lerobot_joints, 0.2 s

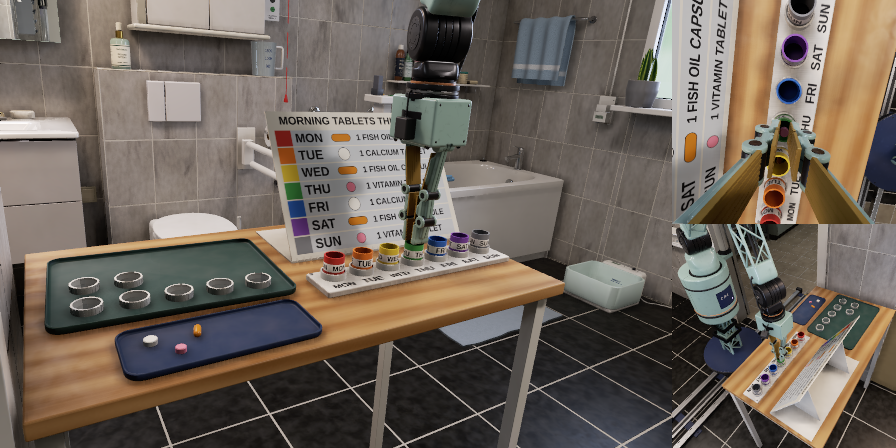R joints 19 44 111 0 26 -109, 719 -231 78, 0 0 -100, -100 0 0, 13. Torso joints 151. Camera 52 356 356, 81 -50 -30, -51 -86 6
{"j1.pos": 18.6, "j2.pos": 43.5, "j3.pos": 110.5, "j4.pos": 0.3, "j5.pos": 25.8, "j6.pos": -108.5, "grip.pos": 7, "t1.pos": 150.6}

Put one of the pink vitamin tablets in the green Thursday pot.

{"j1.pos": 18.6, "j2.pos": 43.6, "j3.pos": 110.5, "j4.pos": 0.3, "j5.pos": 25.8, "j6.pos": -108.6, "grip.pos": 14, "t1.pos": 150.6}
